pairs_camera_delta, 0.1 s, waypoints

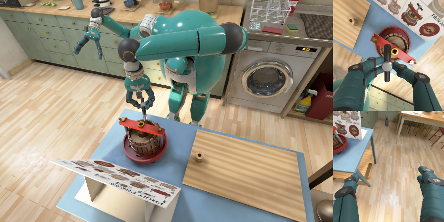R -456 -332 1038, -23 97 0, -97 -23 6, 126, tips 0 -75 146, 12 74 147, -12 74 147. L -96 -24 709, 6 67 74, -99 16 -6, 13, tips 0 15 144, 12 -16 146, -12 -14 146. Base. Camera 1581, -5 -68 -73

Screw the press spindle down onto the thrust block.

R: position x=+0 y=+0 z=+0 rotation rx=-0.1 ry=+0.0 rz=+0.0 | L: position x=-6 y=+9 z=+3 rotation rx=-0.2 ry=-0.2 rz=+0.2 grip=-13 thumb thumb_x=+0 thumb_y=-23 thumb_z=-12 index index_x=+0 index_y=+22 index_z=-9 middle middle_x=+0 middle_y=+19 middle_z=-8 | base forward=+0 left=+0 turn_left=+0.0
